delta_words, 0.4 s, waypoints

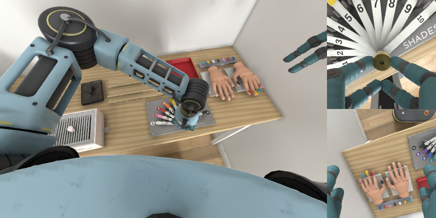R 383 214 229, 0 100 0, -99 0 11, 112, tips 19 -66 131, 19 66 131, -19 66 131, -19 -66 131. L 83 494 181, 0 100 0, 93 0 -36, 19, tips 18 18 131, 19 -17 131, -19 -7 128, -19 6 128. Base. Head 6 63. Camera 1377, 0 89 45, 100 0 0

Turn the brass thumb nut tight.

R right 0 L left 13 away 15 cw 62 close 15t500491497i500513495m500501499r500499499 B500500500
